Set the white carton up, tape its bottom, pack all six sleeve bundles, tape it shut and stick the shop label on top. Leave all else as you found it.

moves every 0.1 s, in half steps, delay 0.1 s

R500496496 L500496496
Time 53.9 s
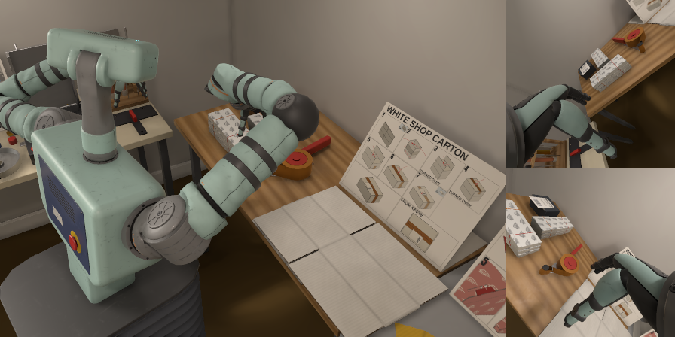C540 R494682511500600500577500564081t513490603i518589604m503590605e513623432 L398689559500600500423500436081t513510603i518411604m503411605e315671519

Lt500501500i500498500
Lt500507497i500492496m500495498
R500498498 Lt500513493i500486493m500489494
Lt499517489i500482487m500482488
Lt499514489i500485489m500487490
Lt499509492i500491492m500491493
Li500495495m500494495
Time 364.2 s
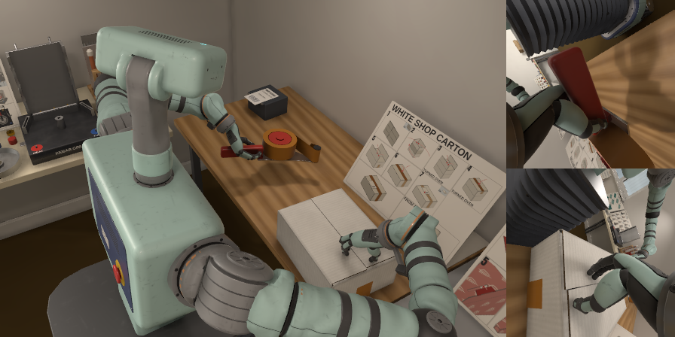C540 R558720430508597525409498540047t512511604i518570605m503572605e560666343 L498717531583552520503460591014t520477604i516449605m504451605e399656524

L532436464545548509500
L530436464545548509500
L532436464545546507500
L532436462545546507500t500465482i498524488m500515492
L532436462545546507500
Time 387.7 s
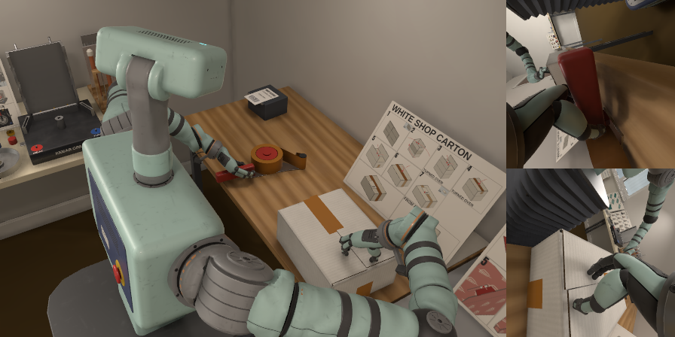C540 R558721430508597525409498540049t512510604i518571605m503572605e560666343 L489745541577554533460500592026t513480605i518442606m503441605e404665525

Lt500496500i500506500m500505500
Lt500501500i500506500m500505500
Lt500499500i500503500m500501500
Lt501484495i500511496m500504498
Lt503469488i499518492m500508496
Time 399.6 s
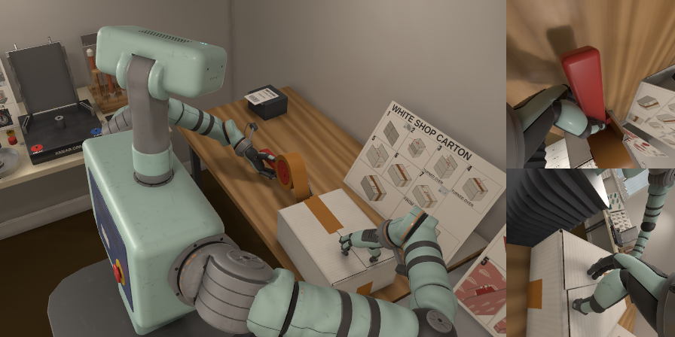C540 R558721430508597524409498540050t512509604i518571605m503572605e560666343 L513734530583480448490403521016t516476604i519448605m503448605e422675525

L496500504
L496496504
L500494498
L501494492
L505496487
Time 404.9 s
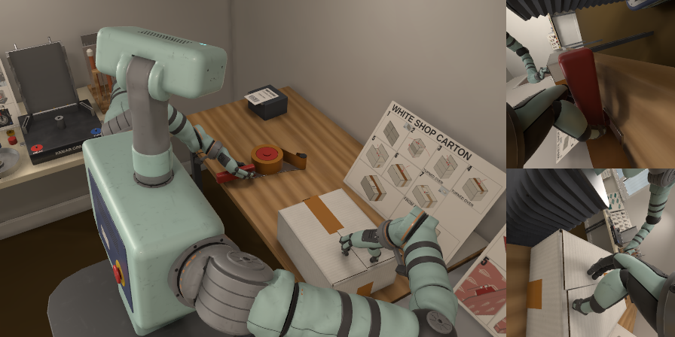C540 R558721430508597525409498540050t512509604i518571605m503572605e560666343 L489745540577554533461500592035t513485604i518438605m504437605e408662526

hold
hold
R508488503502504504500m500501500 L500472498t500505500i500495500m500495500
R519470510507510507500t501496500i500502500m500502500 L500446496t500511500i500489500m500490500
R537454522514522516500t500496500i500504500m500503500 L502428482494504503500t500512500i500488500m500488500
R554450532521532524500t500496500m500503500 L501418460487510506500
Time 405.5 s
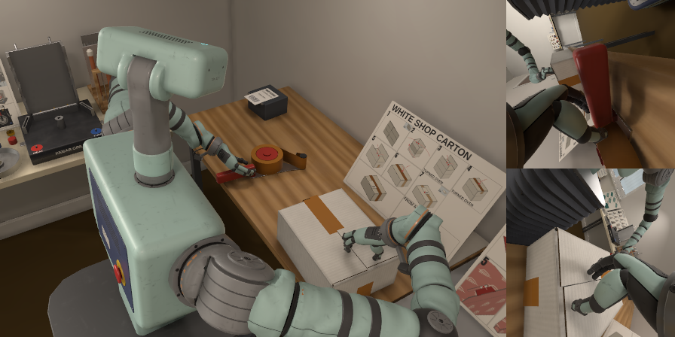C540 R561717432506596527411492546054t513506604i518572605m503573605e560666343 L489738539577555532461501592050t513492605i518429606m504430606e405654527

R565462539527538527500 L504428431475516511500
R569476542530544529500 L505446407463522514500
R569496542528544529500 L510458396460524517500
R567512540527542527500 L513464392460524517500e525488507
R554516534523534522500 L519468391465522514500
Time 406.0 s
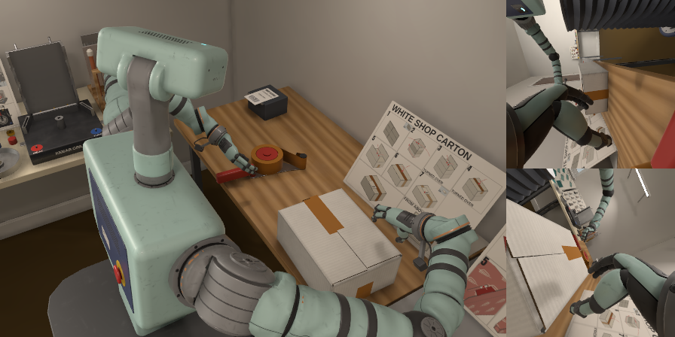C540 R579710444495587549440458568059t513503605i518575605m503575605e557676349 L491723516572569502475523594062t513498604i518424606m504423606e406644527

R537512522516526514500 L525472388471518511500
R517506510509514507500 L531476386473516511500
R504500502504506502500 L533478387475514509500
L535478387477514509500
L535478387477514509500
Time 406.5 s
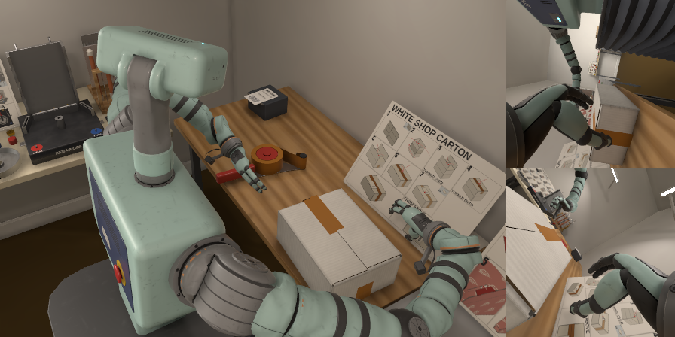C540 R586713449495581559456445571060t513503605i518575605m503575605e555680352 L498717485562573473485545588062t513498604i518424606m504423606e416649529

L533478389477514509500
L532480396479514509500
L524484415483510506500e562526499
L517488440488506503500e546516499
L506492467494504503500e526514497
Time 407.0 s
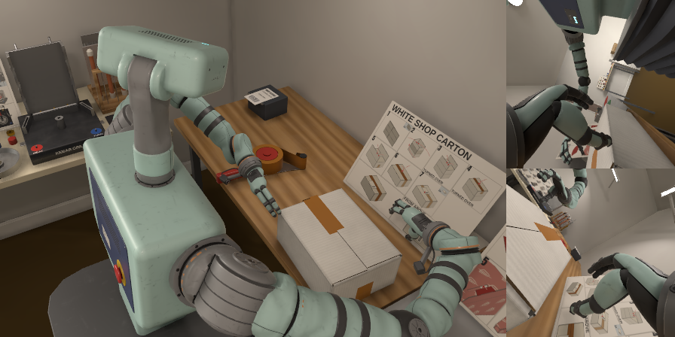C540 R586713449495581559456446571060t513503605i518575605m503575605e555680352 L506713460553571454490559580062t513498604i518424606m504423606e430655530

R498496498
L498496498
hold
L500498500
hold
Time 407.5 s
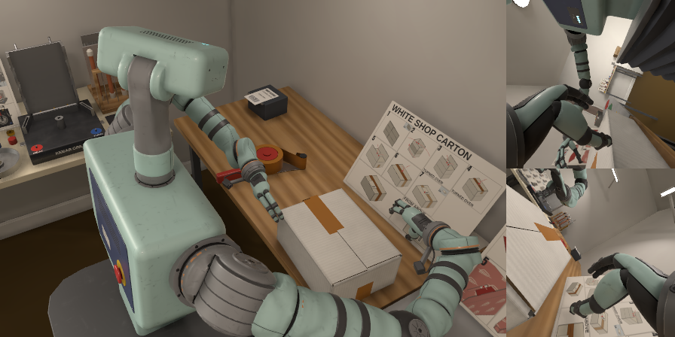C540 R586713449495581559456446571060t513503605i518575605m503575605e555680352 L507712456551571451491561579062t513498604i518424606m504423606e432657530

hold
R500496498
hold
hold
R496510498 L500510500
R494524497 L502526502
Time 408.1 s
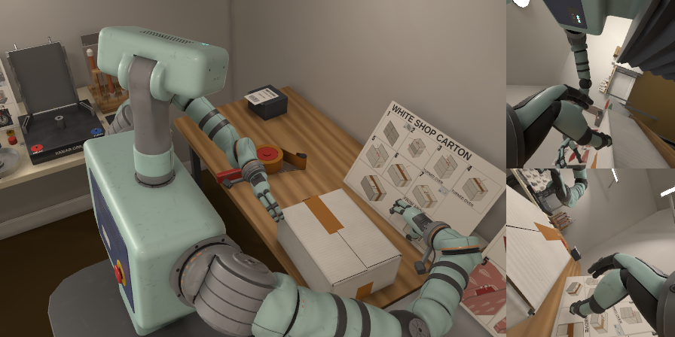C540 R586713449495581559456446571060t513503605i518575605m503575605e555680352 L507712456551571451491561579062t513498604i518424606m504423606e432657530

R487536491 L509536505
R478540482500498500500 L520538512
R464526466500494500500 L529526527502496498500
R454510449498490502500 L537512542502492496500
R448500438498486504500 L541502554504490496500
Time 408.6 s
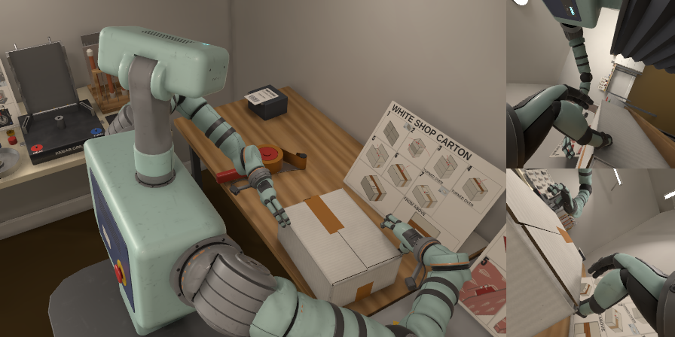C540 R579722442493581558453446570060t511503604i518575605m503575605e552685345 L514721462554570453489561578062t515498605i518424606m504423606e436663528

R444498434496482504500 L545498559503488494500t497501500
R440498437496478504500t503500500 L553498558503486492500
R437498443497478506500 L559498554503484494500t496499500
R432498450497476506500t503501500 L566498547505484493500
R426498456497476506500 L571498538505484491500t497499500
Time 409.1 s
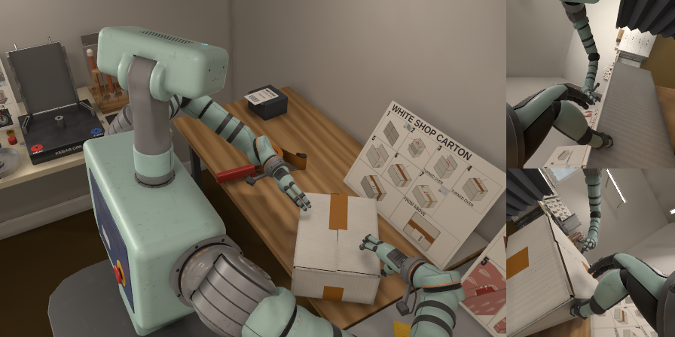C540 R562722426479582553443446562061t512502604i518575605m503575605e550684329 L530722478563568462483559579063t513499604i518424606m504423606e441665527

R422498467497476506500t503502500 L576498527505484491500t497499500
R419496475495478505500 L577498519505484493500
R416496486495478505500t503502501 L580496511503486494500
R415496496496478504500t502502501 L583496500503486494500t499499500
R416498508496480504500t501502501 L581498488505486493500
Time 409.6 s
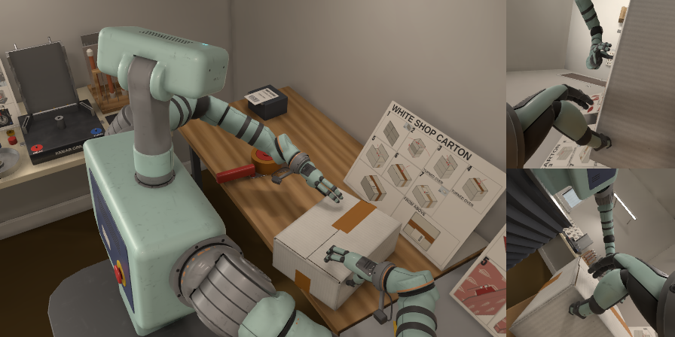C540 R539722420466583544433446551061t514502605i518575605m503575605e548683324 L552722483571565473476559578063t511499604i518424606m504423606e454671522

R421496515496484504500e498518520 L579496483505488493500t500498500
R433496516498488502500 L564496480504490496500
R451490514500490502500t500503500 L544490483502492498500t501498500
R480472500500496502500t499503500 L516470496502496498500
R507454491500502500500 L487454508500500500500e492462519
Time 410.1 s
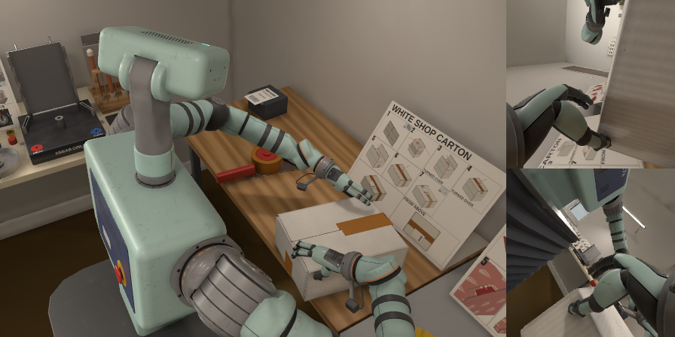C540 R525720423460583539430445545059t515504605i518575605m503575605e548685327 L567719480575563480473557577062t511498604i518424606m504423606e464673516

R541454503502510498500t498500500 L453454497498506502500t501499500e471458530
R571466524504518498500 L425464479498514504500t501501500
R593482539504524496500 L407480463497518506500
R604494548505528493500t500499499 L396494454495520509500
R609496554505530493500 L392498452495520511500
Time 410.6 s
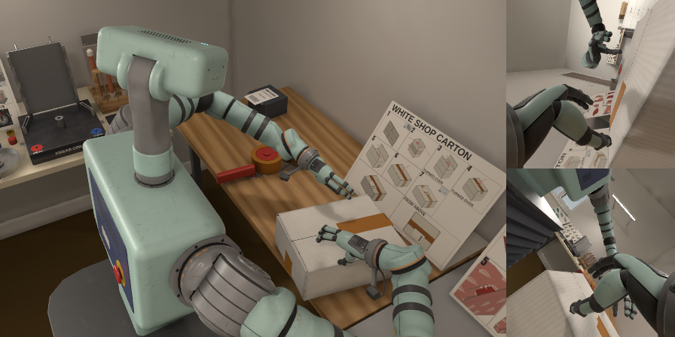C540 R545713431470583547437446555059t513504605i518575605m503575605e551681331 L547712474569566470479558579062t512498604i518424606m504423606e451664525

R609498554505530493500t500499500 L391496450495520511500
R607498552505530493500 L389498449493522509500
R607498552505532493500 L389498449493522509500
R609498552507532491500 L391498450495522511500
R605498550505530491500 L396498452495522511500
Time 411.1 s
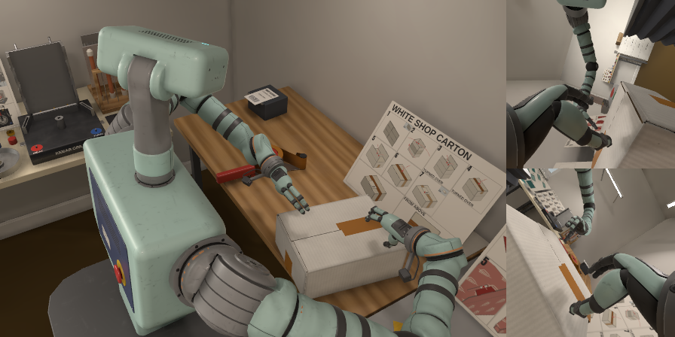C540 R576712446488581557451445568060t513503605i518575605m503575605e554681347 L517712460556570456487559579062t513498604i518424606m504423606e436659529

R583498541503524494500 L415498460495518509500
R558498529504518496500 L440498471496512504500
R532498514502512496500 L466498484498508502500
R510498503
hold
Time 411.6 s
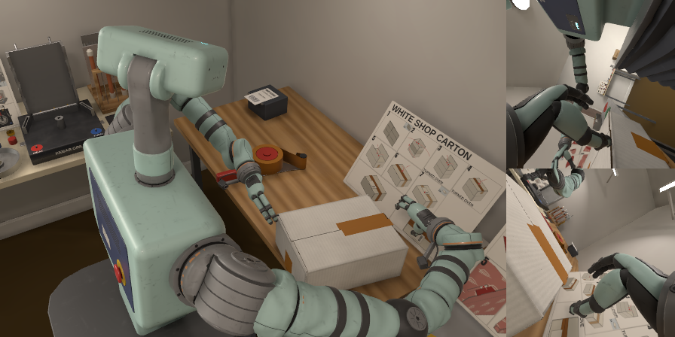C540 R590713453499581559459446573060t513503605i518575605m503575605e555679357 L503712454549571450493561579062t513498604i518424606m504423606e431656530

hold
R500510498 L502510498
R500526498 L508526497
R494536497 L518536500
R483538490 L527538509
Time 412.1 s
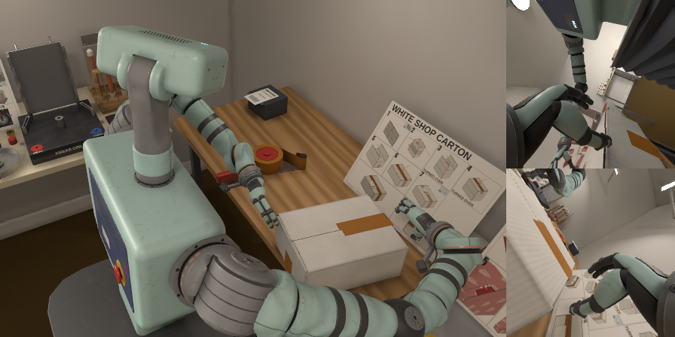C540 R590718453499581559459446573060t513503605i518575605m503575605e554682359 L506717454549571449493561579062t513498604i518424606m504423606e434661529

R468526469500496500500 L534526528500496500500
R457510447500490502500 L536510546502492498500
R452500431498484504500 L535500560504490496500e508494501
R449500427496482504500 L538500568503488494500t496500500e506494501
R445500430497480506500t506502500 L546500567503486492500t494498500
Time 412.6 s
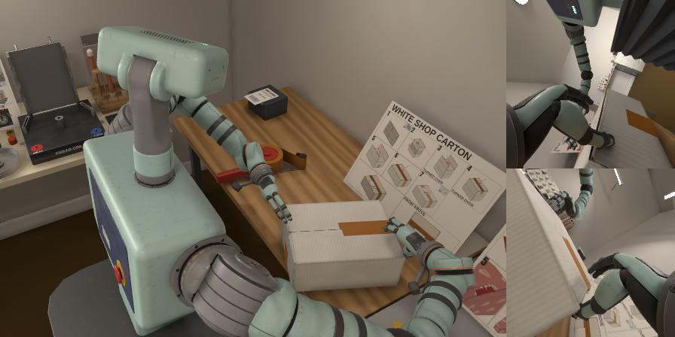C540 R580722438493581557453446570062t508501604i518575605m503575605e552685343 L515721468554570454489561579063t517499604i518424606m504423606e436662529

R440498435499478506500t507503500 L554498562503486492500
R433498441497476506500t508504500e486502451 L559498556503486492500t494497500
R425498446497476506500t508505501 L564496549505484491500
R420498455497476506500t506505501 L569496540505484491500t496495501
R417498463497476508500 L574496532503484492500t497494501
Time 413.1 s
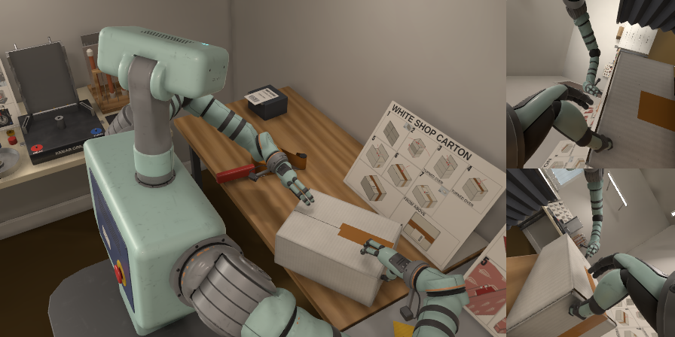C540 R561722423478583552441446561061t515502604i518575605m503575605e549684328 L533722483564568464482559579065t511501604i518424606m504423606e442665527

R414498474495476507500 L577496523503484492500
R417496481497478506500t501504500 L576494515505486491500
R434494486496482504500t500504500 L560492511505488493500t500495500
R454488487498486502500t499503500 L537486510504490496500t501496500
R480466486498492500500t498502500 L506468519504494498500t502497500
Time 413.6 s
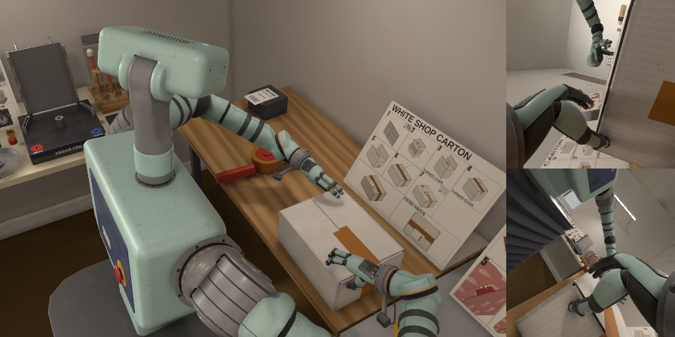C540 R543721417467583544433446552059t516504604i518575605m503575605e547683322 L550721488571565473477558578060t510496605i518424606m504423606e452669523

R504450485498496498500t497502500 L476454533508496499500t502498500
R516458500497494490500t497500500 L443468549516494496500t502501500
R522476516494492481500t498498500 L421492564524492495500t502503500
R525490525491492477500 L408510571528492497500
R525500527491492477500 L402520574532492496500e417470512
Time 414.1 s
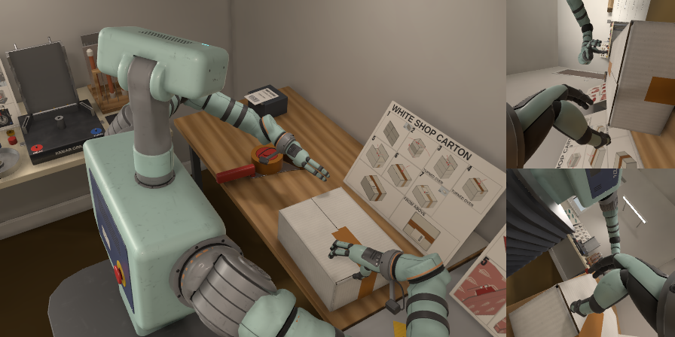C540 R547714419475589538424457550059t513504605i518575605m503575605e552675326 L535716504574566489472545585061t513497605i518424606m504423606e434660529

R526502529493492475500 L398524574532492494500e418470506
R527502527493492475500 L398524572532492496500t500501500e419476499
R527502525491490475500 L400524572532492496500
R525502527491490473500 L400524574532490496500
R525502527493492473500 L400524574532490496500
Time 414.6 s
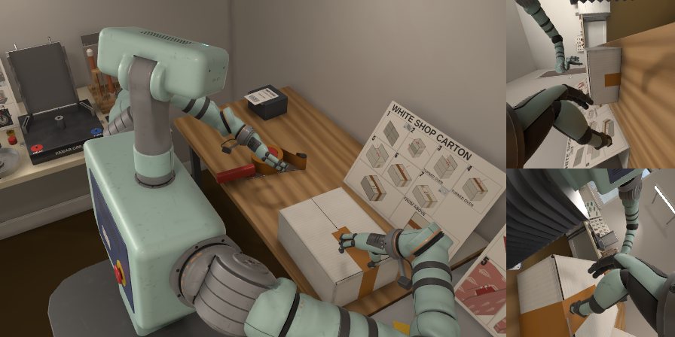C540 R556715427494595529413481545059t513504605i518575605m503575605e558670337 L507723525577562516466518592062t513498605i518424606m504423606e411653529

R525502525493492475500 L404524572532492496500
R521500522493494479500 L422520557526492497500
R514500514494496485500 L446512539518494498500
R507498505 L472504519510498499500
L491500505504498500500
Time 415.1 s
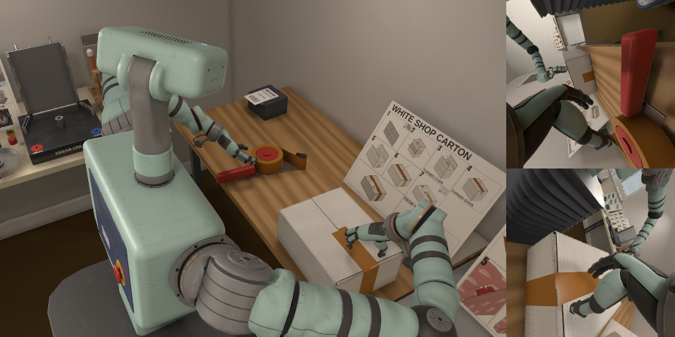C540 R561716432508597524409498541059t513504605i518575605m503575605e560666345 L489728540577555532461500592062t513498605i518424606m504423606e402650526

hold
L500496496
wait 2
R500498496
R500500496
hold
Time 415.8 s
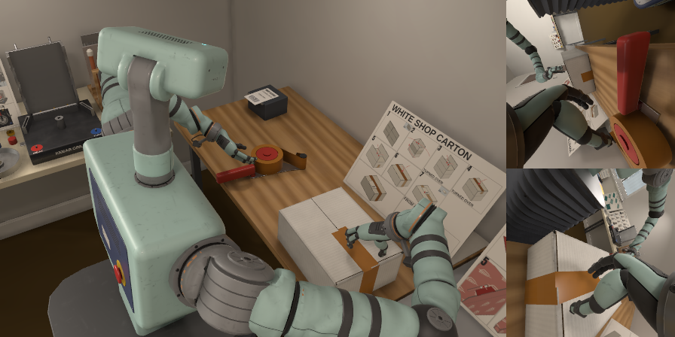C540 R561716432508597524409498541059t513504605i518575605m503575605e560666345 L489728540577555533460500592062t513498605i518424606m504423606e401650526

hold
hold
R496500496t500503500i500497500m500499500 L500514496t500496500i500503500m500505500
R494504497500498500500t500514500i499490500m500495500 L500532496t500490500i500509500m500511500
R494508497500496500500t500504500i500497500m500499500 L500548498500498500500t500489500i500510500m500512500
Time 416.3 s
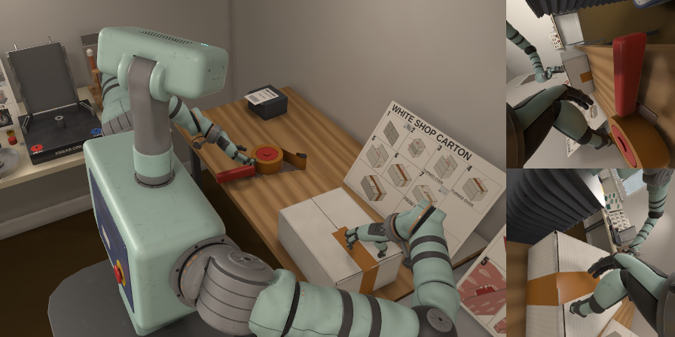C540 R561717432508597524408497540054t513507605i518572605m503574605e560667345 L489732540577555533461500592055t513495605i518427606m504428606e402653526

R494512497t500514499i500490500m500494500 L500558498t500491500i500509500m500505500
R496512496502498500500t500494500i500504500m500500501 L500550496t500497500i500504500m500504500
R498510496m500501500 L498536496502498500500t500497500i500503500
R498506496i500506500m500502500 L498522496t500497499i500504499m500504499
R498504496 L500512498t501487498i500510498m500506499
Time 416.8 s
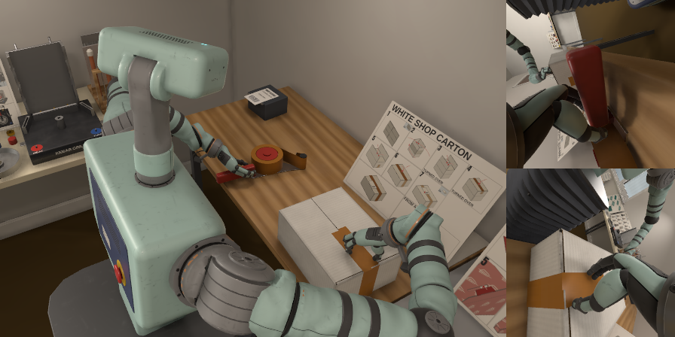C540 R560720431508596525408497538050t513509605i518572605m503572606e559668345 L489744540577554534459500591038t513486605i518436606m504436606e404663526

L500504498t500498500i500502500m500501500
Rt501497500 Lt500502500i500497500m500498500
Rt501497500 Lt499506501
Rt501496500 Li500497500
R502502498 Lt500498500i500503500m500503500
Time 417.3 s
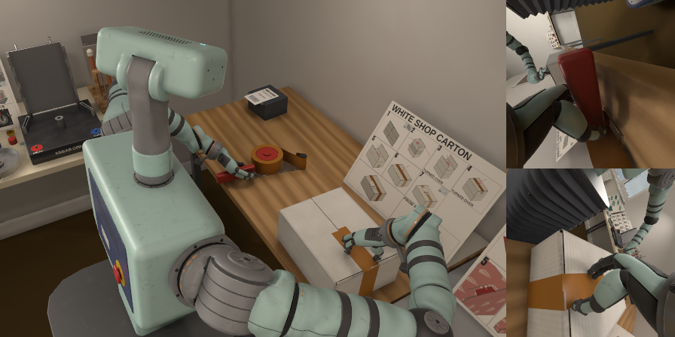C540 R559721431508596525408498538052t512508605i518573605m503573605e559668345 L489746540577554534459500591036t513485605i518437605m504436605e405664525

Rt502495500 Lt500494500i500504500m500505500
Li500504500
Lt500495500i500504500m500505500
Rt502494499 Lt500496500i500504500m500505500
Lt500496500i500504500m500505500
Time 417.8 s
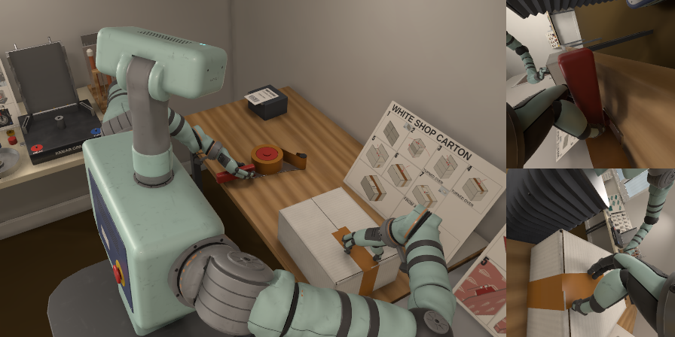C540 R559721431508596525408498539053t512507604i518573605m503573605e559668345 L489745540577554534459500591023t513478605i518443605m504443605e405664525

Lt500496500i500504500m500505500
Rt502496500 Lt500501500i500504500m500502500
Rt500500501i500499500 Li500504500m500499500
Rt499503501 Lt500490498i500504499m500503499
Ri500498501m500499500 Lt502474491i499512495m500508497
Rt499511500i500493500m500497499 Lt504463482i499521490m500513494
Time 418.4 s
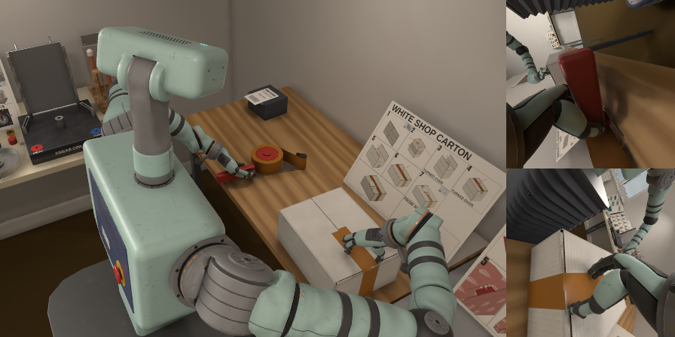C540 R560721431507596525408497538058t514503605i517574605m503573605e559668345 L489745540577554534459500591019t513477605i518446605m504446605e405664525

Rt500519499i500488500m500494499 Lt505462480i499523489m500513494
R500502498t501526497i500483499m500492499 Li498524489m500514494
Rt501522498i500489499m500495500
Rt501513498i500498499m500500501 Lm501514494
Rt500497500i500505500m500503500
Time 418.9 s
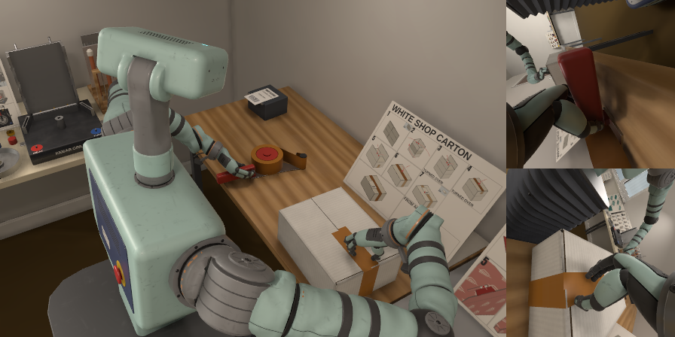C540 R560721431508596525408497539026t513524603i517560605m503565605e559668345 L489745540577554534459500591016t513475604i519447605m503446605e405664525

Rt499488501m500500501
Rt499482501i501513501m500504500 L500494498
Rt500479501i501516501m500505500 L500480498e502482504
Rt500481500i501515500 L500462498
R500504496t501486500i501512500m500503500 L503444494506506501500
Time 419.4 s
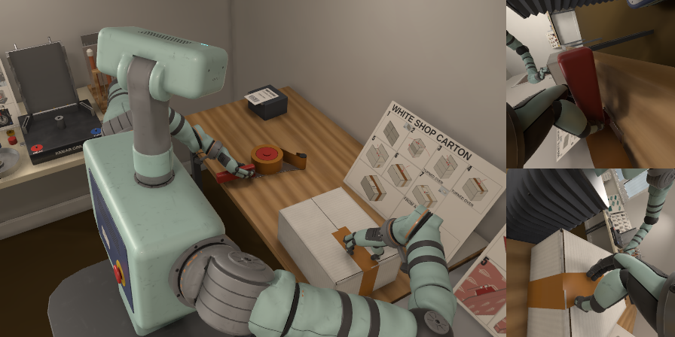C540 R560721432508596525408497538051t512508604i518572605m503571605e559668345 L489743540577554534459500591016t515475604i520447605m504447605e404661526

R500504496t501490499 L509432487514514502500
Rt502493499i500497500 L516422480525524505500
R500504496t501504500i500494500 L521418473531532506500
Rt500508501i500493500 L527424469537540508500t499463480m500511495
Rt500508501i500491501 L530434466543544509500
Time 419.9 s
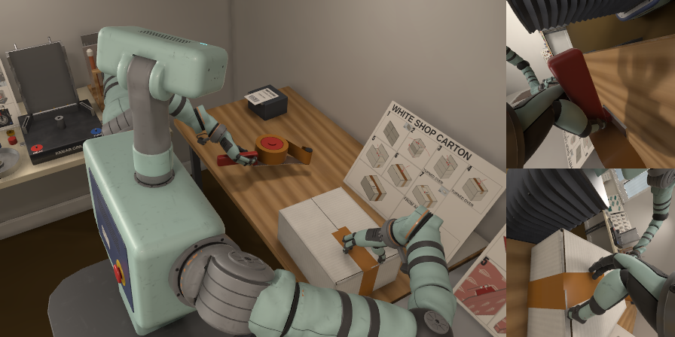C540 R560721431507596525408497538064t513499604i517579605m503572605e559669345 L493725535580553529479480596015t518475605i520447605m504448605e404644527

Rt500507501i500491501 L532436464547548509500
Rt500507501i501490501 L532434464547548509500
Rt500508500i501490500 L534434464547548509500
Ri501490500 L534436464547548509500
Rt500508500i501490500 L534436464547546509500
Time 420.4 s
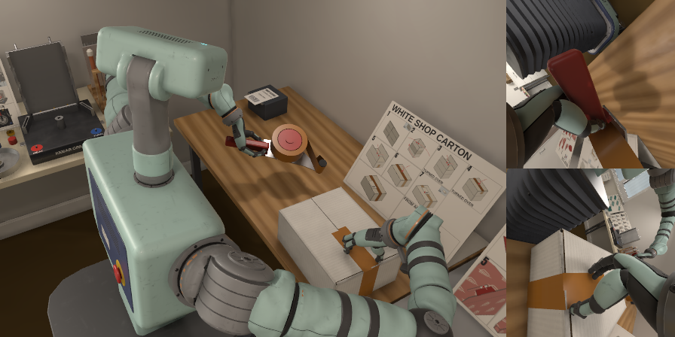C540 R560721431507596525408497539058t512503604i517574605m503572605e559668345 L501708525585551514523441578016t516475605i520447605m503447605e409634527

Rt500508500 L534436464547546509500t500463480m501513494
L534434466547546509500
Rt500508500 L536434464547546509500
L536434464545546509500e553480504
Rt501508500 L534434464546548511500m501516493e557474501
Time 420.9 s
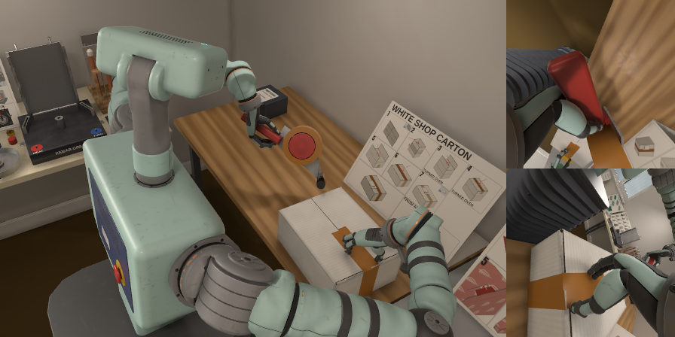C540 R560721431507596525408497539055t512505604i518572605m503572605e559668345 L510692516583556500554421529016t511474604i520447605m503445606e419629528

Rt501508500 L534434462547548509500e560470497
L536436462547546509500
Rt501508500i500495500 L536434462545546509500t510465481m501519492
L536434462545548509500
L534434462545546509500
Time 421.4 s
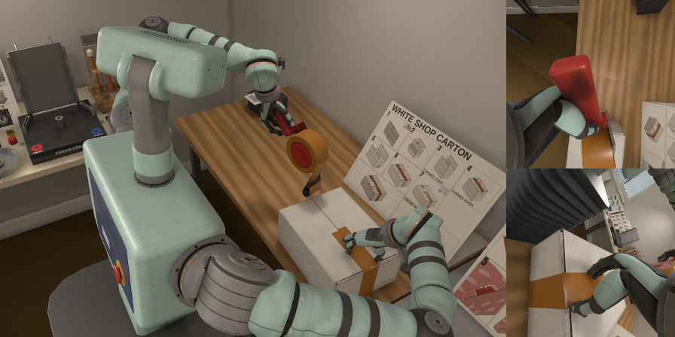C540 R560721431508596525408497539054t512505604i518571605m503572605e559668345 L519676506574567492561428467015t506473603i520449605m505443606e436620525

Rt501508500 L534436460545544509500t513465481
Ri501496500 L535444454541540509500
Ri501496501 L536454449535534510500t515465481
L535466441529526509500
Rt501508501i501497501 L536480433523518505500
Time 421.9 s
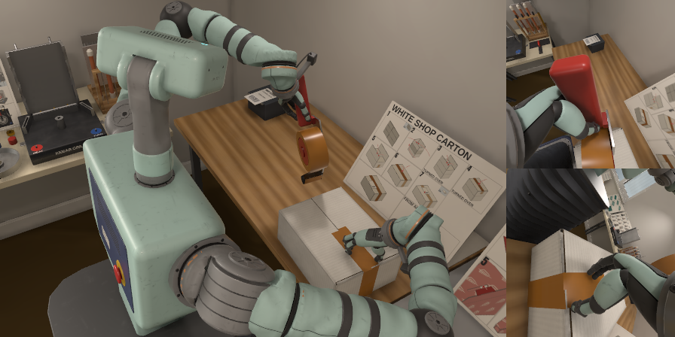C540 R560721431508596525408497539053t512506604i518571606m503572605e559668345 L528663494564577494546456423015t507474604i520449605m506443606e454607516

Ri501497500 L538494425517510504500t514464480i496523488
L539502421513504505500
L537506421509502505500
Ri501498500 L534508426506500503500
Rt502506500 L529510434506500501500
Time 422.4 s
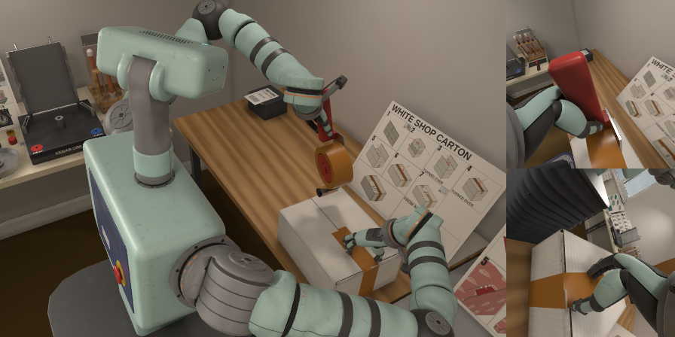C540 R560720431508596525408498539052t512508605i518571606m503572605e559668345 L539663473559581502543471414016t514475605i519448605m505446605e475603499

Ri501498500 L526508445504500502500m499514493
Rt502505499 L521508455502500502500
Rt502504499i501499499 L514510466
L509510475
L506510483500500498500
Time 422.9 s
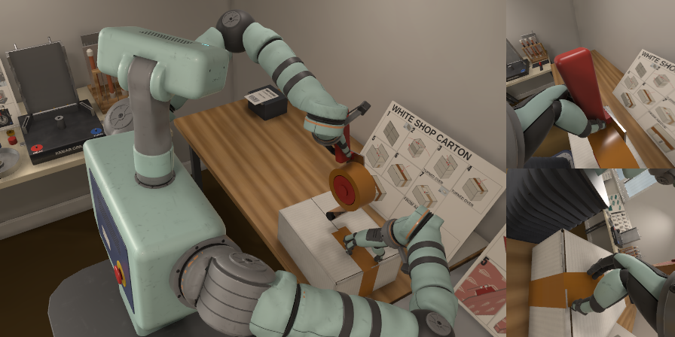C540 R560721431508596525408497539052t512508604i518572605m503572605e559668345 L546667460557582505544475413015t517476605i518448605m504448604e485605488

Rt502503500i500499500 L503512490
L499512494
Ri500499501 L498512496
Ri500500501 L498510500
Rt503502501 L498508500t503462479m500512495
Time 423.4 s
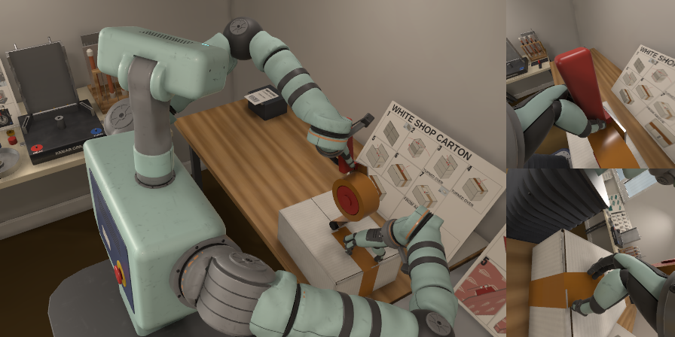C540 R560721431508596525408497539052t512508604i518571605m503572605e559668345 L547672458557582505543476413015t517476605i518448605m504448604e488608486

L496506500
L496504500
Rt503501500i500501500 L498502502
hold
Ri501502500
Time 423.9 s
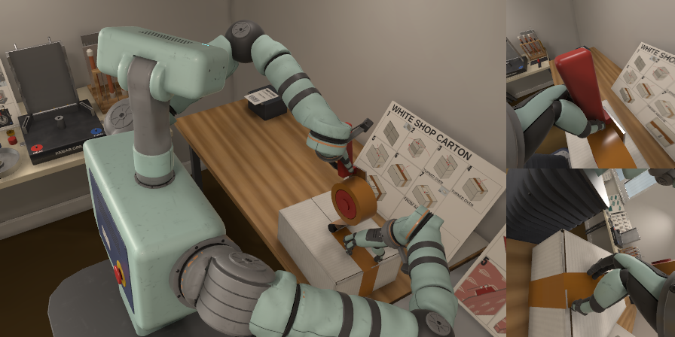C540 R560721431508596525408497538052t512507604i517571605m503572605e559668345 L547674458557582505543475413016t515476605i518448605m503448605e488609486

Rt503501500 L498498500
hold
Rt503500500i501503500 L496496500
L493488505
L491482511
Rt502500500 L490482515
Ri500503500 L488486518
